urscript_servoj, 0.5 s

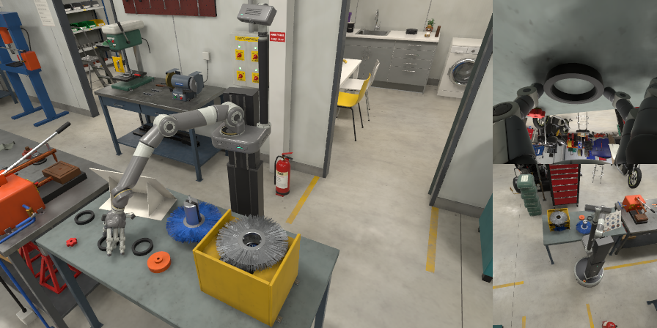R joints 34 77 11 60 -41 20 -65, 777 -398 26, 40 -27 -88, 54 84 -1, 104, tips 0 -67 176, 30 123 159, 0 61 178, -30 120 161. Torso joints 963. Base. Camera 1520 724 1192, -76 -34 -55, -38 93 -4
servoj([0.5898, 1.3366, 0.1881, 1.0454, -0.7151, 0.3535, -1.1302])
rq_move(80)
set_thumb([0.000, -0.067, 0.176])
set_index([0.030, 0.123, 0.159])
set_middle([0.000, 0.061, 0.178])
set_ring([-0.030, 0.120, 0.161])
set_torso([0.963])
set_base([0.000, 0.000, 0.0000])

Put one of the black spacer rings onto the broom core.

rq_move(120)
set_thumb([0.000, -0.046, 0.176])
set_index([0.030, 0.119, 0.162])
set_middle([0.000, 0.029, 0.175])
set_ring([-0.030, 0.120, 0.162])
set_base([0.000, 0.000, -0.0001])
